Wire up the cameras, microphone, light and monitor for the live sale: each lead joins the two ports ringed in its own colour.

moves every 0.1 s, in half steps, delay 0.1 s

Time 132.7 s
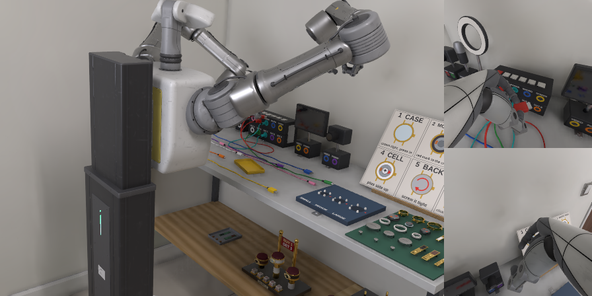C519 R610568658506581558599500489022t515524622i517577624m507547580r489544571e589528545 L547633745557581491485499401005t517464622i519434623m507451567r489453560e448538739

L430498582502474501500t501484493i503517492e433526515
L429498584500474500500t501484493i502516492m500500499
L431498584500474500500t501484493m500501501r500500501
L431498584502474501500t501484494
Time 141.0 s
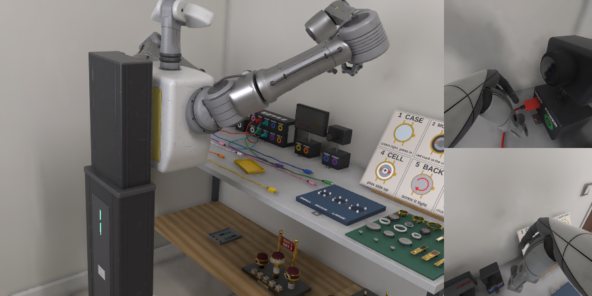C519 R610568658507581558599500489022t515524622i517577624m507547580r489544571e589528545 L492660836543584533561500421012t516470622i518429623m507453580r489457571e436568749

Lt501496500i500504500
Lt501495500i500505500
Lt501495500i500505500
Lt501495500i501505500
Lt501495500i501505500
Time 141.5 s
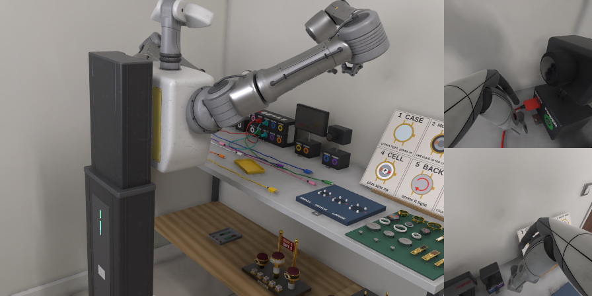C519 R610568658507581558599500489022t515524622i517577624m507547580r489544571e589528545 L492660836543584533561500421005t517465622i518433624m507453580r489457571e436568749

Lt501495500i501505500
Lt501495500i500505500
Lt501495500i500505500
Lt501495500i500505500
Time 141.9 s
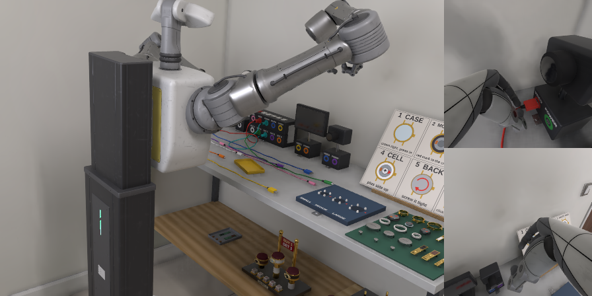C519 R610568658507581558599500489022t515524622i517577624m507547580r489544571e589528545 L492660836543584533561500421000t518458622i519439624m507453580r489457571e436568749

Lt501495500i500500499
L503496499t501494500i500499499
L506494502501500503500t500499499i500502499
L511492506t500495497i501508497m499500499r500499499
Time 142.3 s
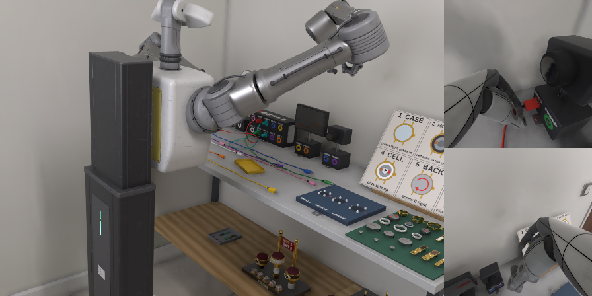C519 R610568658507581558599500489022t515524622i517577624m507547580r489544571e589528545 L492660836543584533561500421000t519454623i519438624m507453580r489457571e437568749

L516494510m500500498r500499497
L516498510i501507497m500500497
L520498511t501493498i501507497m500500497r500500497
L520500511t501491498i501507497m500500497r500500497
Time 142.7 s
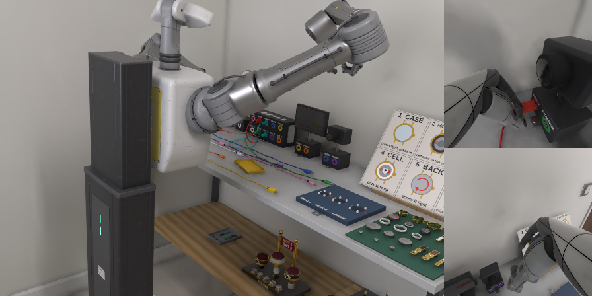C519 R609568658507581558599500489022t515524622i517577624m507547580r489544571e589528545 L493660837542584533562501421000t518457622i519441624m507453577r489456569e439569749

L520500511t501490497i501508496
Lt501489497m500499498
Li502509496r500499499
Lt501488497
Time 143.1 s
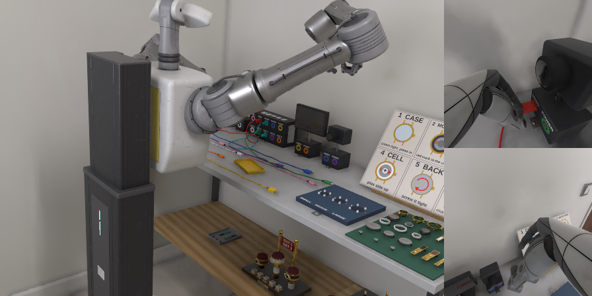C519 R609568658507581558599500489022t515524622i517577624m507547580r489544571e589528546 L493660837542585534562501421000t518458622i519442623m507452574r489456566e439570749

L513500506500500500500t501494498i501504498
L503498499t500500499i499500500m500501501r500501501
L499498497t500501500i500499500
L499496496t500501500
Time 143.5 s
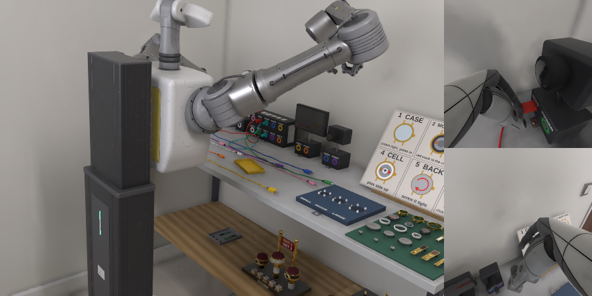C519 R610569659507581558599500489022t515524622i517577624m507547580r489544571e589528545 L493660837541585533562501421000t518458622i519442623m507453575r489456566e438569749

L494484492t500502501i500498501
L486464485t500503500i500497500
L480448472t499506500i499494500m500500501
L482440460500502500500t499508500i499491500m500500502r500500503
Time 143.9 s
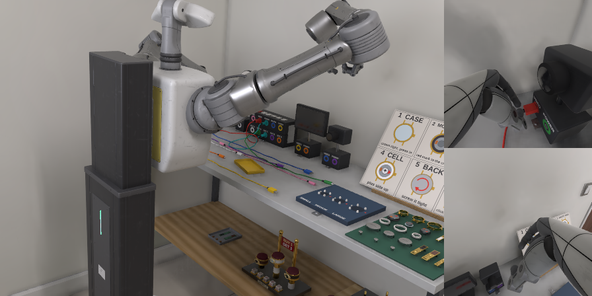C519 R610568658507581558599500489022t515524622i517577624m507547580r489544571e589528545 L491654835542584534562501421000t518461622i519438623m507453575r489456566e433564748

L502442444500508500500t498510500i498489500m500500502r500500504
L525448426500514500500t498511500i498489500m500500502e473458487
L544452416500516500500t499509500i499491500m499500503r500500502
L549454411500518500500
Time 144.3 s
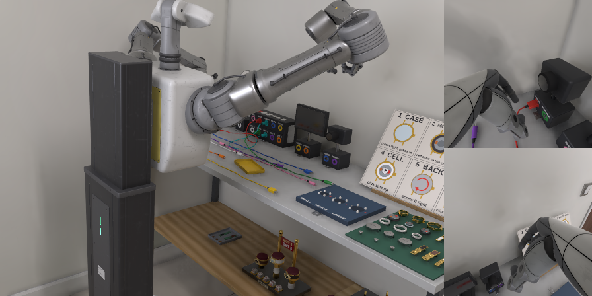C519 R610568658507581558599500489022t515524622i517577624m507547580r489544571e589528545 L494643821544584531555501417018t516474622i517424623m507453578r489456570e425554745

L549456411500518500500m500500502
L549456411500518500500
L552462410498520499500
L555468407498520499500e506478494
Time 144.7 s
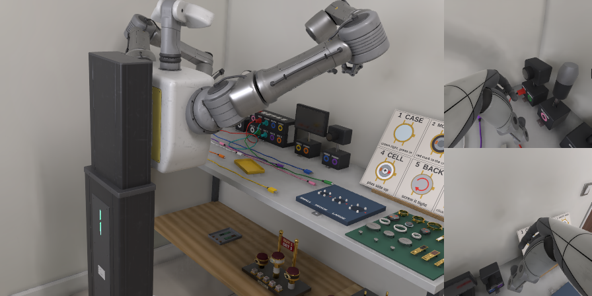C519 R610568658507581558599500489022t515524622i517577624m507547580r489544571e589528545 L505634802548584525544501410022t515476622i517422623m507453580r489456571e421549742

L555478407498520499500e518480496
L557486405500520500500e528484499
L559494406500520500500
L559498406500520500500
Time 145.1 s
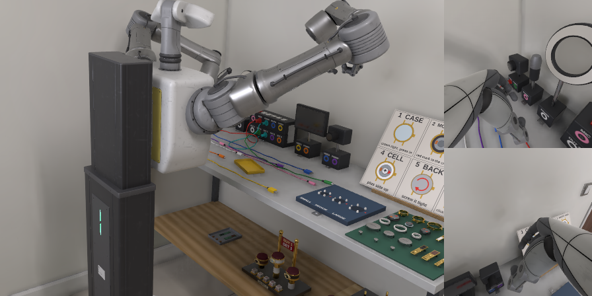C519 R610568658507581558599500489022t515524622i517577624m507547580r489544571e589528545 L517631783552584518531501405022t515476622i517422623m507453580r489456571e425546742

L556504409498520499500
L559504408499520497500e552494503
L559504408499520497500e559492501
L559500408500520500500e561494500
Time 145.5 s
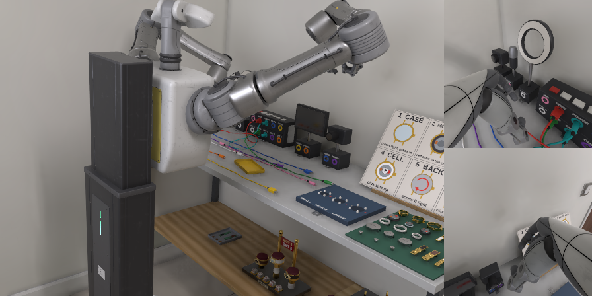C519 R610568658507581558599500489022t515524622i517577624m507547580r489544571e589528545 L529632763554583510517501401022t515476622i517422623m507453580r489456571e435544742

L557502407500520500500e564496498
L556504409498520499500e566498497
L559502408499522497500e570498494
L559502408501522498500
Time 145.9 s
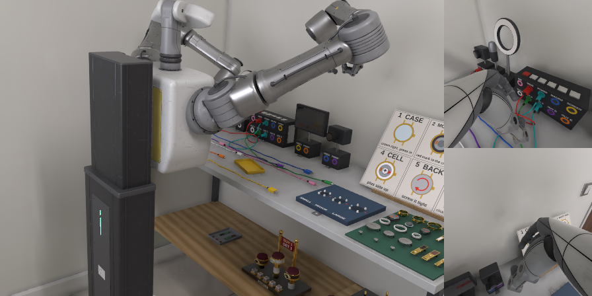C519 R610568658507581558599500489022t515524622i517577624m507547580r489544571e589528545 L542633744555583502502501400022t515476622i517422623m507453580r489456571e448543741

L558502410500520500500
L558502410498520499500
L556504409498520499500e576502481
L556504409499520497500e577502478
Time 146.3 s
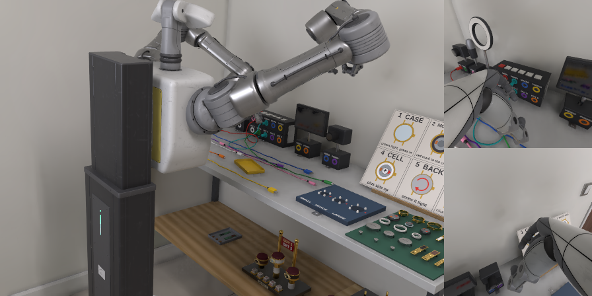C519 R610568658507581558599500489022t515524622i517577624m507547580r489544571e589528545 L554634724555583494488500401022t515476622i517422623m507453580r489456571e464544738

L558502410499520497500e576506475
L558502410501520498500e574508475
L556502409500520500500e574510470
L558502410498520499500e572510468
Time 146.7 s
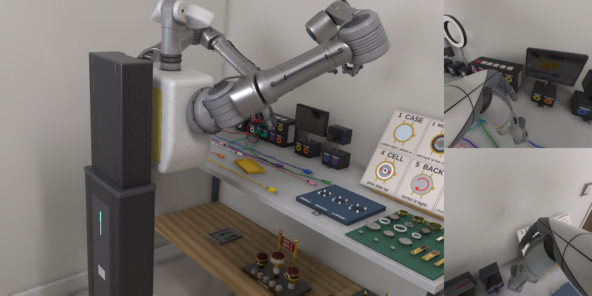C519 R610568658507581558599500489022t515524622i517577624m507547580r489544571e589528545 L568635702554583485472500404022t515476622i517422623m507453580r489456571e480545732

L558504410499520497500e571514465
L557504412499520497500e568514462
L552510414498520499500e564518461
L552516416499518497500
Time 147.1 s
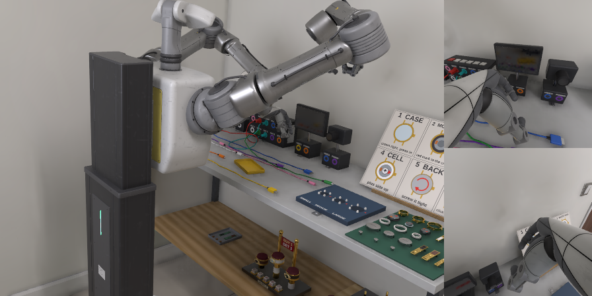C519 R610568658506581558599500489022t515524622i517577624m507547580r489544571e589528545 L579637685552583477460500408022t515476622i517422623m507453580r489456571e494547724

L547526423501516498500
L545536429501516498500
L542542434499516497500
L538546437499514497500
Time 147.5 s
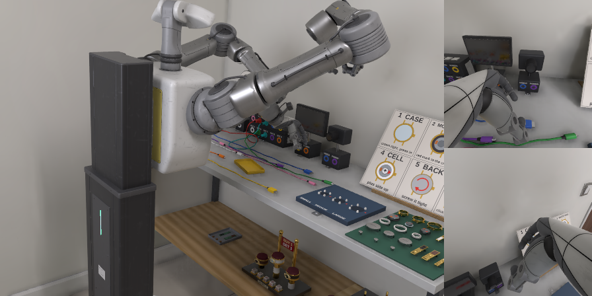C519 R610568658506581558599500489022t515524622i517577624m507547580r489544571e589528545 L589644669549582472450500414022t515476622i517422623m507453580r489456571e506554716

L536550438498514499500e550548460
L536548438498514499500e546546459
L531544445499512497500e538542464
L526534456501510498500e529536470
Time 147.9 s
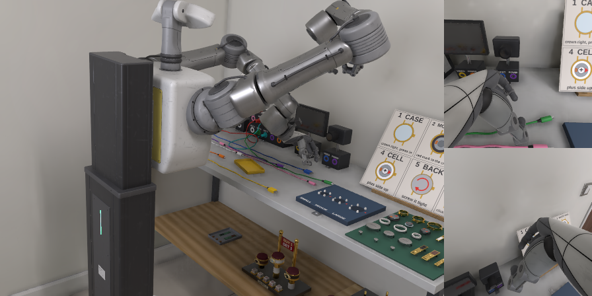C519 R610568658506581558599500489022t515524622i517577624m507547580r489544571e589528545 L597655656546582466441500419022t515476622i517422623m507453580r489456571e516563707

L515522474
hold
L498500499
hold
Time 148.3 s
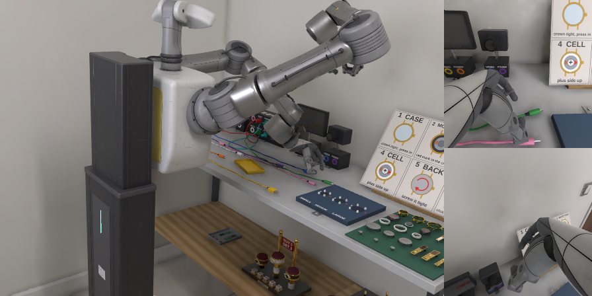C519 R610568658506581558599500489022t515524622i517577624m507547580r489544571e589528545 L599658652546582465440500420022t515476622i517422623m507453580r489456571e518566704

hold
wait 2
L496498505
hold
L495498502
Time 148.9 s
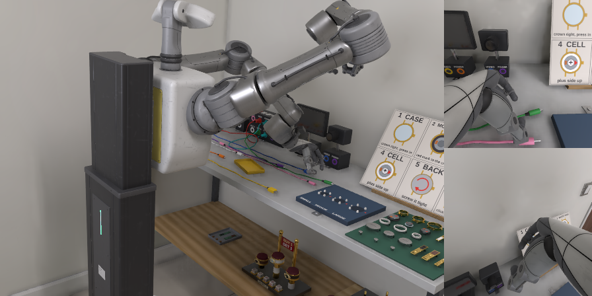C519 R610568658506581558599500489022t515524622i517577624m507547580r489544571e589528545 L599658653546582465440500420022t515476622i517422623m507453580r489456571e518566705

hold
hold
L506502494495502502500t500498500i500501500
L515506488492502506500t501495500i500505500
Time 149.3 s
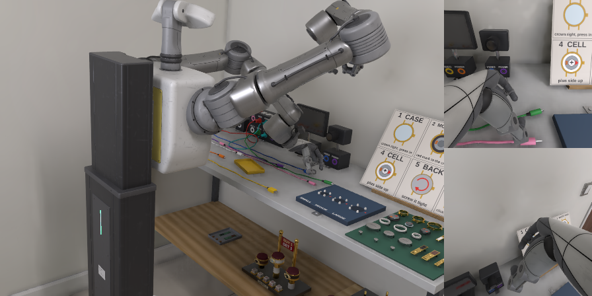C519 R610568658506581558599500489022t515524622i517577624m507547580r489544571e589528545 L599658652545582464439499421021t515476622i517422623m507453580r489456571e518567705

L519508487490500505500
L519506487490500505500t501495500i501505500
L518508485491500508500t500499500i500501500
L517508487492500506500t500495499i501505499m500500499r500500499
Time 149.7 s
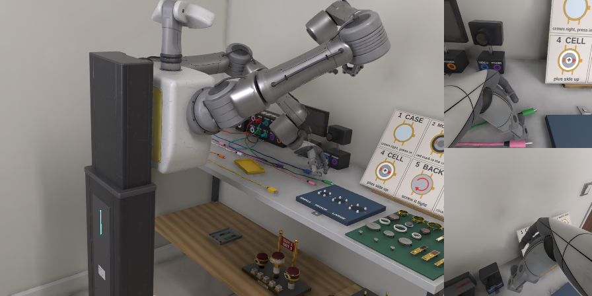C519 R610568658506581558599500489022t515524622i517577624m507547580r489544571e589528545 L604660649541581459439490421013t516470622i518428623m507453580r489456571e520569703

L515512488492500504500t500499500i500501500m500500501r500500501
L511516491492500504500t500497499i500503499m500499500r500500501
L506522494t500490498i501509497m500500498r500500498
L501524498t500498500i500502500m499500500r500501500
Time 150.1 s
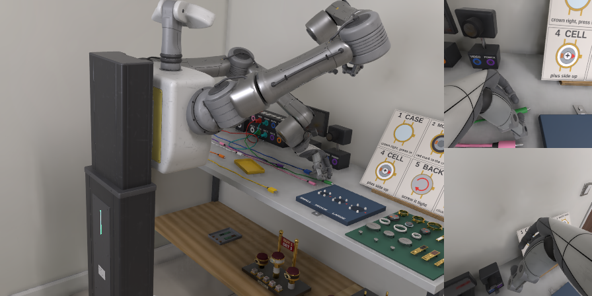C519 R610568658506581558599500489022t515524622i517577624m507547580r489544571e589528545 L607664647538580455440485422007t517466621i518432622m507453579r489456571e521573701

L498516499t499503501i499498501m500500501
Li499495502r500500501
hold
Lt500501500
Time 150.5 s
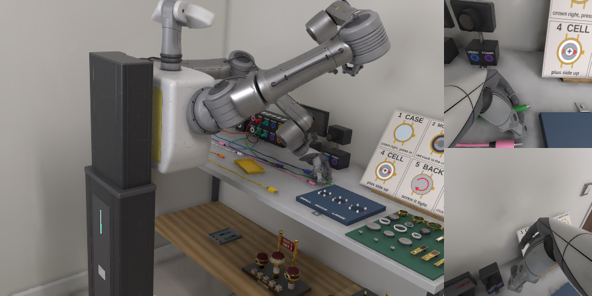C519 R610568658506581558599500489022t515524622i517577624m507547580r489544571e589528545 L607666647539580455440485422010t517468622i518432623m507453580r489457571e521575701

L497500501t500499500i500499501
Lt501496500i500503501
hold
Lt501496500i500503501
Lt500496500i500504500
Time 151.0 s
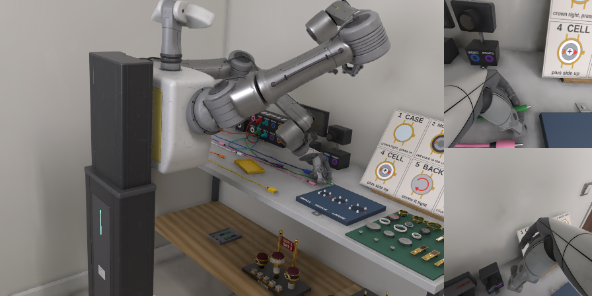C519 R610568658506581558599500489022t515524622i517577624m507547580r489544571e589528545 L607666647539580455440485422004t517465622i519435623m507453580r489457571e521575701

Lt501496500i501504500
Lt501496500i501504500
Lt499500500i500499500
Lt500496499i500503499m500500499r500500499
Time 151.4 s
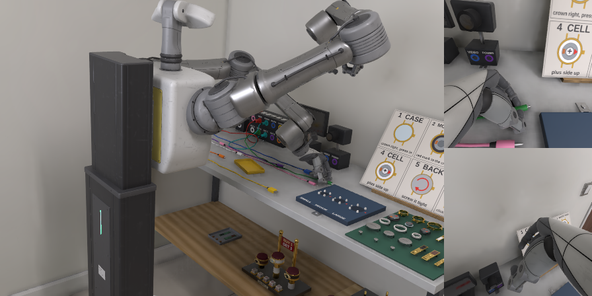C519 R610568658506581558599500489022t515524622i517577624m507547580r489544571e589528545 L607666647539580455440485422000t518462622i519438624m507453580r489457571e521575701

Lt501492497i501507496m500500496r500500497
Lt501490496i502510495
L498492499t500493497i501507496m500500497r500500497
L498484499t500495499i500505499m500500497r500500497
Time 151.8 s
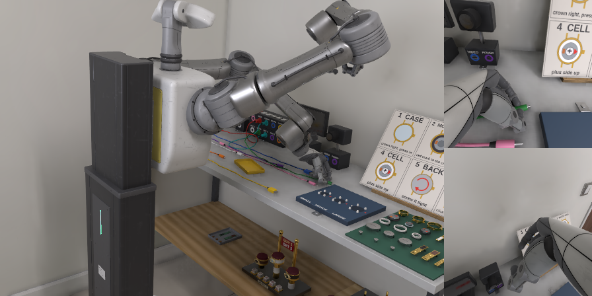C519 R610568658506581558599500489022t515524622i517577624m507547580r489544571e589528545 L607666647539580455440485422000t518460621i520439623m507453576r489457568e521575701

L497478501t500497499i500503499m500500497r500500497
L496474501m500500497r500499497
L497470501t500496499i501504498m500500497r500499497
L498470499t500496499m500500497
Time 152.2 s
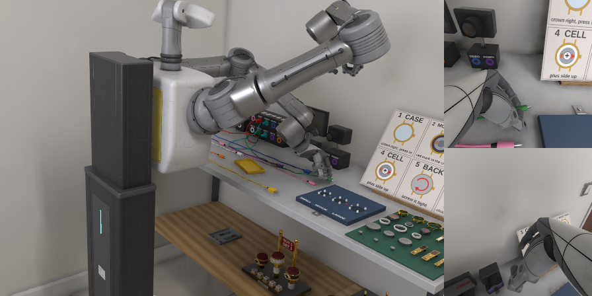C519 R610568658506581558599500489022t515524622i517577624m507547580r489544571e589528545 L607661647539580455440485422000t518461622i519439623m507453572r489456564e521571702

L498480499
Lm500499498r500499499
hold
hold
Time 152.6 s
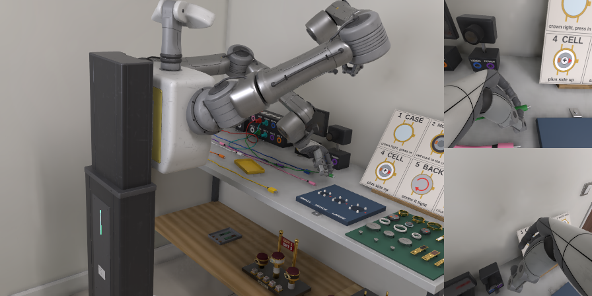C519 R610568658506581558599500489022t515524622i517577624m507547580r489544571e589528545 L607659647539580455440485422000t518461622i519439623m507452569r489455562e520570702

L483486520500496500500t501491497i501508496m500500501
L467472542500492500500t501486494i502514493e478472528
L456462561502490501500t502482492i504518490m499500500
L449458569502488501500t502478490i504520488m500500499r500499499
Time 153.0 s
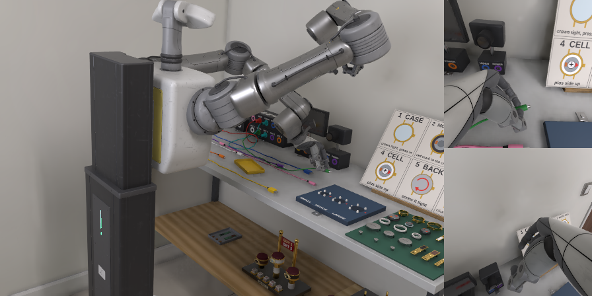C519 R610568658506581558599500489022t515524622i517577624m507547580r489544571e589528545 L602654654541581457444485419000t518460622i519440623m507452570r489455562e516565707

L446454572502488501500t503475487i505523485m500499498
L445454574502486501500t503471485i506526482r500499499
L448454573502486501500t504469482i506528479r500500499
L448454573502488501500t504466480i507531476e445456538
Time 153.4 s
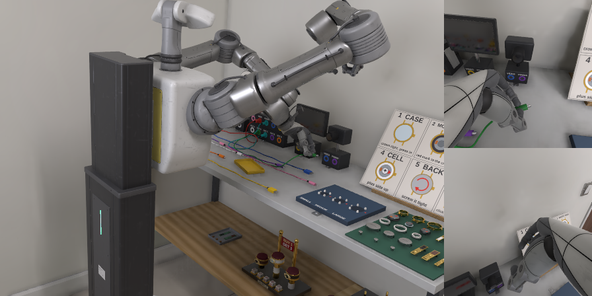C519 R610568658506581558599500489022t515524622i517577624m507547580r489544571e589528545 L591645670545581462452486413000t518460622i519440623m507451568r489453561e505556718

L445454574503488503500t504466480
L445456576503486503500t504466480
L444462578502484501500t504466480
L443466580502484501500t504467480
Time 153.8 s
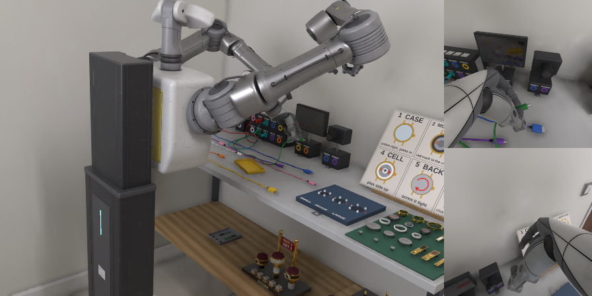C519 R610568658506581558599500489022t515524622i517577624m507547580r489544571e589528545 L581636686548582468461488409000t518459622i519439623m507451568r489454560e491547726

L440476583503482503500t504467480
L437486586503482503500t504467480e435484529
L437494586504480501500t504467480e438488527
L437498586504478501500t504467480e438494526
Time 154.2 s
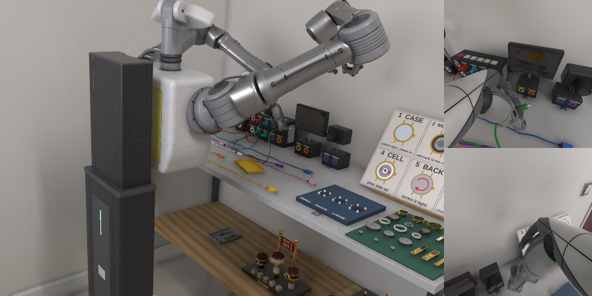C519 R610568658506581558599500489022t515524622i517577624m507547580r489544571e589528545 L567633707551583478475489404000t518459622i519439623m507451568r489454560e476543733

L436500588503478503500t504467480e439498524
L437500586503478503500t504467480
L437498586503478503500t504467480
L437498586503478503500t504467480
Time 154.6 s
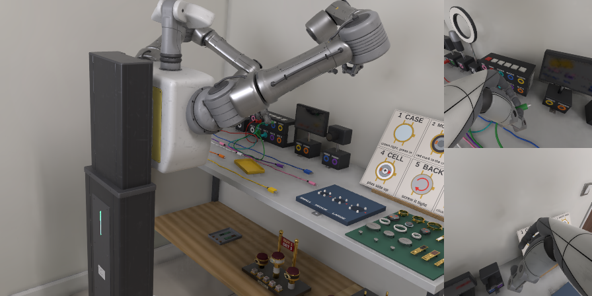C519 R610568658506581558599500489022t515524622i517577624m507547580r489544571e589528545 L555633724552584486489491401000t518459622i519439623m507451568r489454560e462543739

L438498589503478503500t504467480e440502514
L439498587503478503500t504467480e444500510
L437498586503478503500t504467479e444502509
L437498586503478503500t504466479e447506507
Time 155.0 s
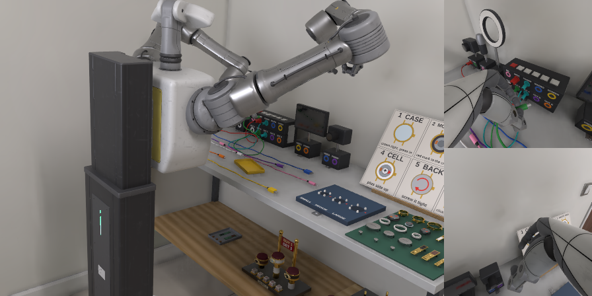C519 R610568658506581558599500489022t515524622i517577624m507547580r489544571e589528545 L541633746552585497507492401000t518459622i519439623m507451568r489454560e448543741

L437500586503478503500t504466479e449508506
L439498587503478503500t504467479e452508505
L439498587503478503500t504467479e454508504
L439498585503480503500t504467479e461508502
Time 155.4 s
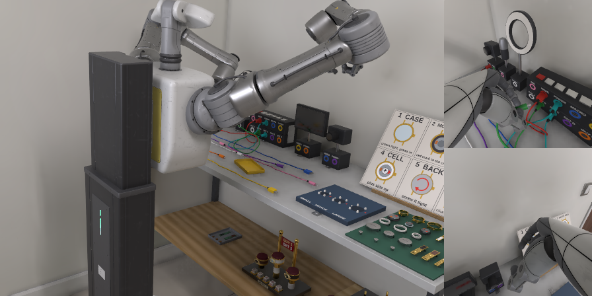C519 R610568658506581558599500489022t515524622i517577624m507547580r489544571e589528545 L530633763550586506521494402000t518459622i519439623m507451568r489454560e436544742

L439498585503478503500t504466479e463510502
L439498587503478503500t504467479e470508500
L437498586503478503500t504467479
L439498587503478503500t504467479
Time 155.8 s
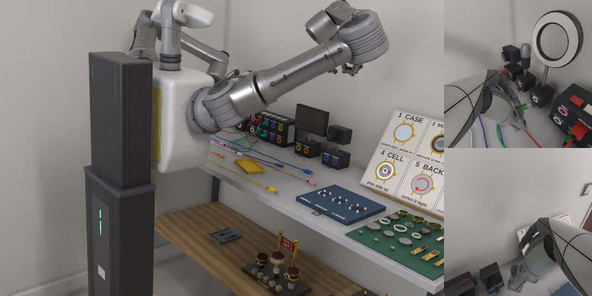C519 R610568658506581558599500489022t515524622i517577624m507547580r489544571e589528545 L515634784546587515538496407000t518459622i519439623m507451568r489454560e428546742

L440502583503478503500t504467479
L443508582501478503500t504467479
L447518575501482503500t504467479
L452530568503484503500t504467479e512516508
